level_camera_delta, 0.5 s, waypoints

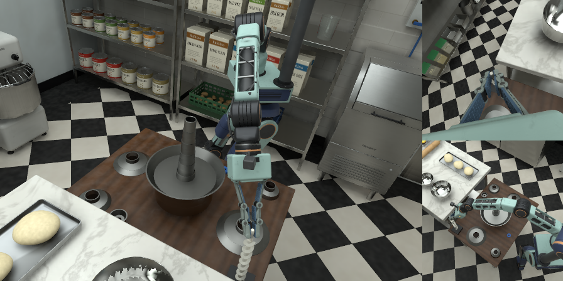R 170 590 437, 13 77 -62, -99 5 -16, 9. Base. Camera 866, 7 60 79, 99 -12 0

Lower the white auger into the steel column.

R454345580499508501491
